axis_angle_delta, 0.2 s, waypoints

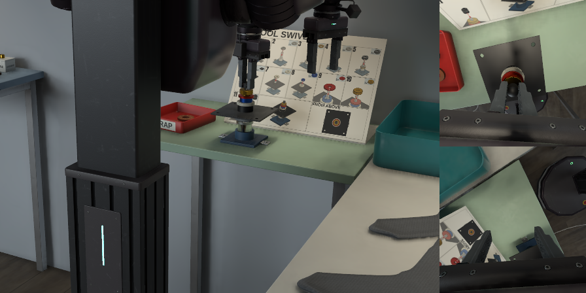R 463 -231 231, -1 0 -100, -90 44 0, 70. L 495 -21 158, 0 0 -100, -32 -95 0, 17. Base. Camera -1122 -642 560, 87 37 -32, 40 -92 3

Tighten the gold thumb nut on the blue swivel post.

right position: 0.0 0.0 0.0; rotation: 0.30 -0.50 -0.82 1.0
left position: -0.1 0.0 0.1; rotation: -0.50 -0.20 0.84 0.6; gripper: 4.0
base: 0.0 0.0 0.0
